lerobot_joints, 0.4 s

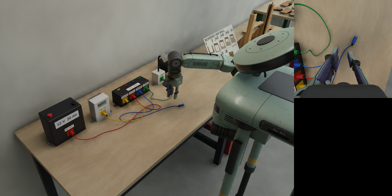R joints 77 108 -70 122 108 -99 138, 611 -100 907, 9 -12 -99, -100 -1 -9, 27. Torso joints 551. Base. Camera -128 875 1767, 56 -58 -59, -72 -69 -1
{"j1.pos": 76.6, "j2.pos": 107.7, "j3.pos": -69.5, "j4.pos": 121.7, "j5.pos": 107.6, "j6.pos": -99.0, "j7.pos": 138.4, "grip.pos": 23, "t1.pos": 550.7, "forward.pos": 0.0, "left.pos": 0.0, "turn_left.pos": 0.0}

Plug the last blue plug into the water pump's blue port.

{"j1.pos": 78.3, "j2.pos": 110.4, "j3.pos": -75.1, "j4.pos": 121.9, "j5.pos": 111.2, "j6.pos": -100.5, "j7.pos": 158.4, "grip.pos": 23, "t1.pos": 550.6, "forward.pos": 0.0, "left.pos": 0.0, "turn_left.pos": 0.0}
